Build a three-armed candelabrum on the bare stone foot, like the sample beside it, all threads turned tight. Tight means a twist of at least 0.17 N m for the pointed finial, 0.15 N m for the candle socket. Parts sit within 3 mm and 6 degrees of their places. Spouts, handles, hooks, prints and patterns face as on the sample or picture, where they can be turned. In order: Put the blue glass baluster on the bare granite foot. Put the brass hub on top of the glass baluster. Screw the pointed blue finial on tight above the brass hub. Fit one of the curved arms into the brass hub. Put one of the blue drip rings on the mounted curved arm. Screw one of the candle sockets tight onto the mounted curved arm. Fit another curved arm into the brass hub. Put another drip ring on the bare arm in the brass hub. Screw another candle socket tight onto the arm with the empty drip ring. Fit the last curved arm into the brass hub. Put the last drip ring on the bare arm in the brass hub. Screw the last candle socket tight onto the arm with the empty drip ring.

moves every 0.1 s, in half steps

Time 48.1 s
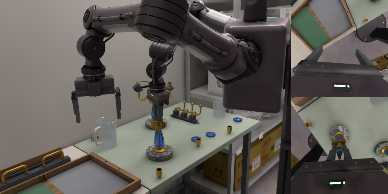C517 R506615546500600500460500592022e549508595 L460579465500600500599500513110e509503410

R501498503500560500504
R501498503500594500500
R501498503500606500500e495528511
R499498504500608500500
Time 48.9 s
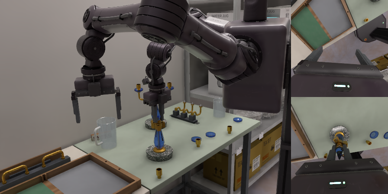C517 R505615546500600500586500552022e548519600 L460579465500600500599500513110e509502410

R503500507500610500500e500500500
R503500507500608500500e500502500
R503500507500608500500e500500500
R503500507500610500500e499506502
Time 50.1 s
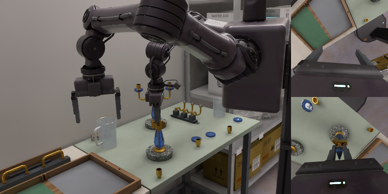C517 R505615546500600499485499401022e549521602 L460579465500600500599500513110e509502410

hold
R504498501
hold
R504498501
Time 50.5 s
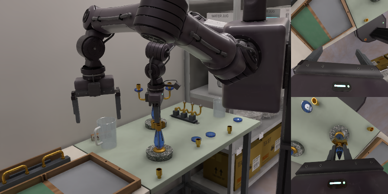C517 R505615546500600500482500402022e548522601 L460579465500600500599500513110e509502410

hold
R504498501
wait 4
R504498501500500500510
R504498501500500500509
hold
hold
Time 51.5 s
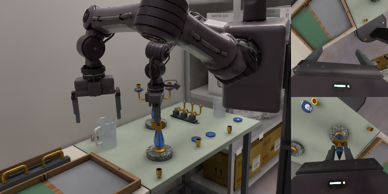C517 R505615546500600500482500402028e548522601 L460579465500600500599500513110e509502410

hold
hold
R502500501500480500500
R505500503502440501500
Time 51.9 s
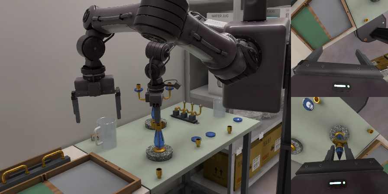C517 R505615546500600500495500400031e548521601 L460579465500600500599500513110e509502410

R508498503502410501500
R506498499500400500500e501474491
R503498499500398500500
R502498501500398500500
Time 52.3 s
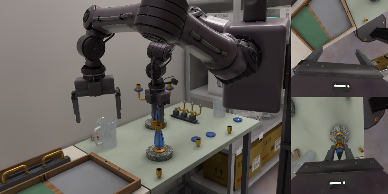C517 R505615546500600500566500425031e549516599 L460579465500600500599500513110e509503410

R503500502500400500500e500474486
R503500502500400500500
R503498499500398500500
R503498499500398500500e500474483
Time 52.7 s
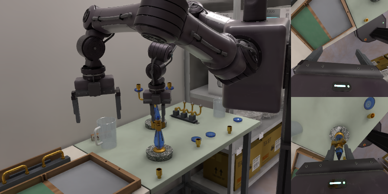C517 R505615547500600500599500484031e549511596 L460579465500600500599500513110e509503410

R502498501500398500500
R502498501500398500500
R503498502500400500500e502474479
R504498501500400500500
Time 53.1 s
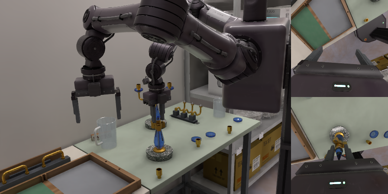C517 R505615547500600500575500566031e549505592 L460579465500600500599500513110e509502410

R503498499500398500500
R502498501500398500500e501474474
R503498502499398502500
R504498501499398502500
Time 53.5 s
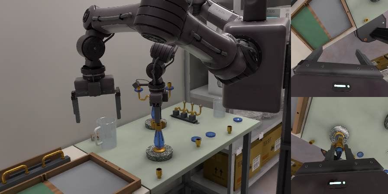C517 R505615547500600500506500600031e550499587 L460579465500600500599500513110e509502410

R502498501500400500500e499492487
R502498501500400500500e497504498
R502500501500398500500e497502498
R502500501500398500500e497504501
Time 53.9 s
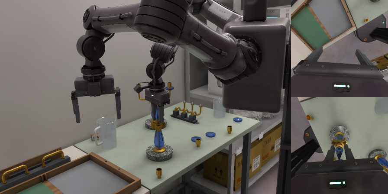C517 R505615547500600500434500575031e550497586 L460579465500600500599500513110e509502410

R503498499500400500500e497504501
R504498501500400500500e498502499
R504498501500398500500e497504501
R502498501500398500500e497502498
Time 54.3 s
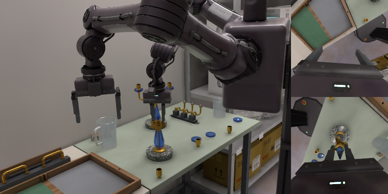C517 R506615547500600500400500507031e550498586 L460578465500600500599500513110e509502410

R502498501500398500500e497504501
R502498501500398500500
R503500499500418500500
R504498501500460500500
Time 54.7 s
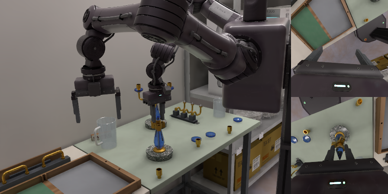C517 R505615547500600500417500444031e551496584 L460579465500600500599500513110e509502410

R504498501500490500500
hold
hold
R502500501500500500487
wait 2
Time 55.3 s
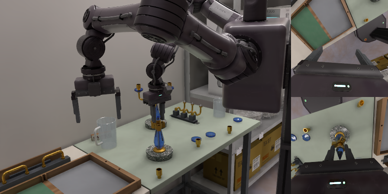C517 R505615547500600500418500443031e551496584 L460579465500600500599500513110e509502410

hold
hold
hold
R506498502499500502492
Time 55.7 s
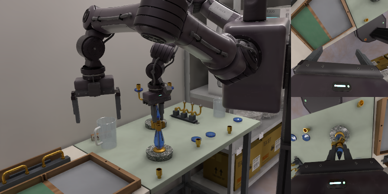C517 R505615546500600501418501443023e551496583 L460579465500600500599500513110e509502410

hold
R504498501500522500500
R504498501500566500500
R504498501499596502500
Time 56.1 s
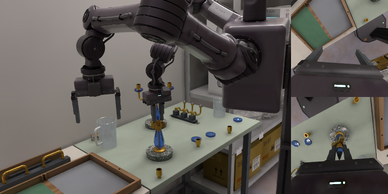C517 R505615546500600501411501455023e550497586 L460579465500600500599500513110e509502410

R504498501499606502500
R503498502499608502500
R503498502499608502500
R503498502499610502500
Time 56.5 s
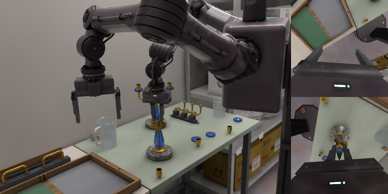C517 R505615546500600500410500543023e550504592 L460579465500600500599500513110e509502410

R503498502500610500500e496526517
R503498502502608501500
R503498502502608501500
R503498502502608501500
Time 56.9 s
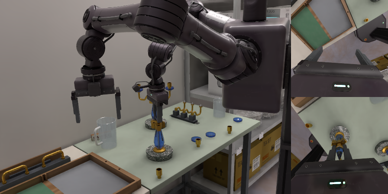C517 R505615546500600500472500596023e549510596 L460579465500600500599500513110e509502410

R503500502500608500500
R503500502500608500500e496524509
R503500502500608500500
R505500503500608500500
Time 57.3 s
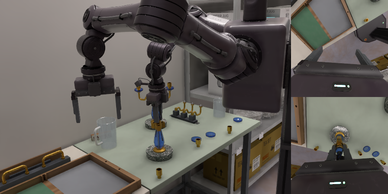C517 R505615546500600500552500585023e549516599 L460579465500600500599500513110e509502410

R505500503500608500500e498520506
R505500503500608500500e498502496
R505500503500608500500
R505500503500608500500e496500495
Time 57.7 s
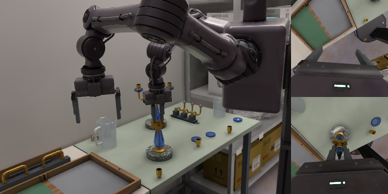C517 R505615546500600500598500519023e549519601 L460579465500600500599500513110e509503410

R505500503500608500500
R505500503500606500500e498498496
R505500503500608500500e498496496
R505500503500608500500e498496496
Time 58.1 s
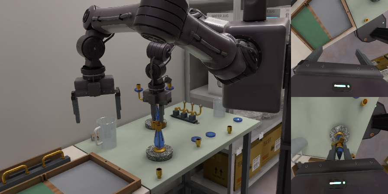C517 R505615546500600500586500449023e549519600 L460579465500600500599500513110e509502410

R505500503500608500500e498502499
R505500503500608500500
R505500503500606500500e498520506
R505500503500586500500
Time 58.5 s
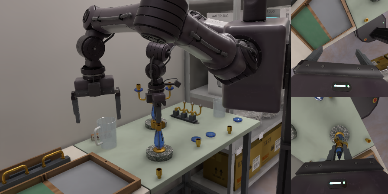C517 R505615546500600500510500401023e548521601 L460579465500600500599500513110e509502410

R505500503500544500500
hold
hold
R503498502500500500500
hold
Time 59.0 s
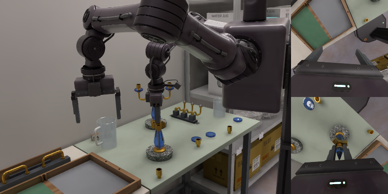C517 R505615546500600500490500400023e548522601 L460579465500600500599500513110e509502410

hold
hold
R503498502500498500510
R503498502500498500508
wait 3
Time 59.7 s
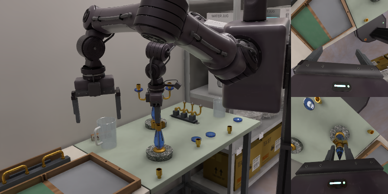C517 R505615547500600501490501400030e548522601 L460579465500600500599500513110e509502410

hold
hold
R503500499500468500500e500476490
R504500501500426500500e500460483
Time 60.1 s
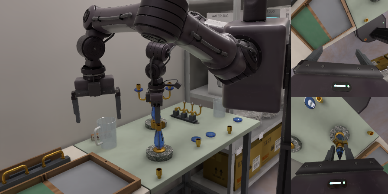C517 R505615547500600500501500400031e548520600 L460579465500600500599500513110e509503410

R504498501500404500500
R504498501500398500500
R503500502500398500500
R502500501500400500500
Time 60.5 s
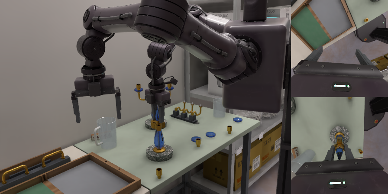C517 R505615547500600501562500422031e549514598 L460579465500600500599500513110e509502410

R503500499500400500500
R503498499500398500500e500476486
R503498502500398500500
R502498501500398500500e501474481
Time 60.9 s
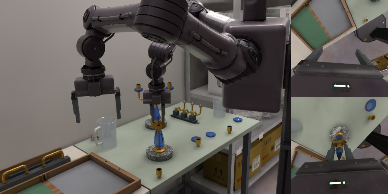C517 R505615547500600500600500498031e549509595 L460579465500600500599500513110e509502410

R503500499500398500500
R503498502500400500500
R503498502500400500500e501472477
R502498501500398500500
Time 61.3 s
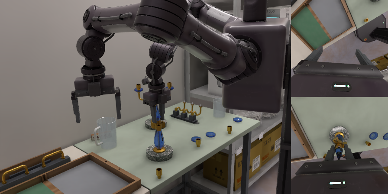C517 R505616547500600500572500569031e550503591 L460579465500600500599500513110e509502410

R503500499500398500500
R503500499499398502500e503476475
R503498502500400500500e502482479
R503498502500398500500e498500496
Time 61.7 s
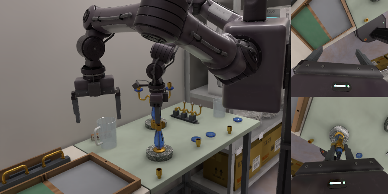C517 R505616547500600500502500600031e550498586 L460579465500600500599500513110e509503410

R502500501500398500500e497504501
R502500501500400500500e497504501
R503498499500400500500e498506503
R503498499500398500500
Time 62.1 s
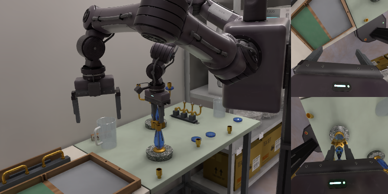C517 R505616547500600500431500572031e550498586 L460579465500600500599500513110e509502410

R503500499500398500500e498500496
R502498501500398500500e498502499
R503498502500398500500e499504502
R503500502500398500500e498502499
